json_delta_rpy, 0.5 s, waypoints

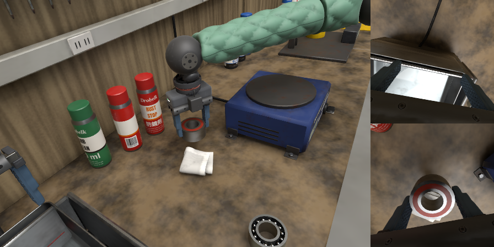R 878 -158 85, 0 -1 -100, -50 -87 0, 72. L 863 302 234, 0 0 -100, 0 -100 0, 110. Camera 532 288 499, 52 -63 -58, -81 -57 -11

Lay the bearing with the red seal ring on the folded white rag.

{"right": {"position": {"x": -33.4, "y": 48.1, "z": -0.5}, "rotation": {"roll": 0.1, "pitch": 0.1, "yaw": 0.0}, "grip": 0.56}, "left": {"position": {"x": 1.0, "y": -0.4, "z": 0.0}, "rotation": {"roll": 0.0, "pitch": 0.1, "yaw": 0.0}}}
